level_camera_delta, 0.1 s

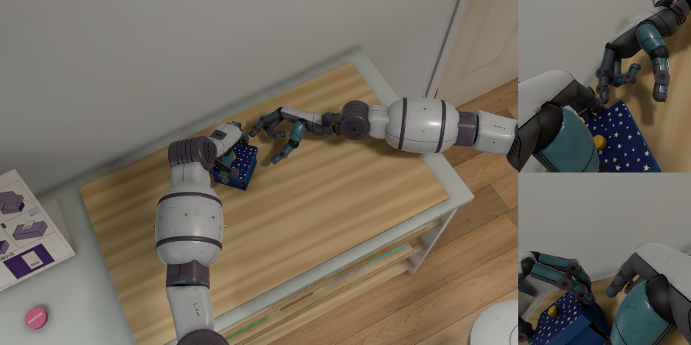R -92 1266 706, -76 35 -54, -58 -1 81, 55, tips 22 6 153, 21 110 155, 9 54 93. L -180 1247 657, 2 100 1, -33 1 -94, 100, tips 21 2 154, 33 -119 155, 9 -118 154. Base. Camera 1342, -8 90 44, 100 9 0

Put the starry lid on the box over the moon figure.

R500500500500500500499t500500500i500499500m500500500 L500501500500500500504t500503500i500498500m500498500 B500500500
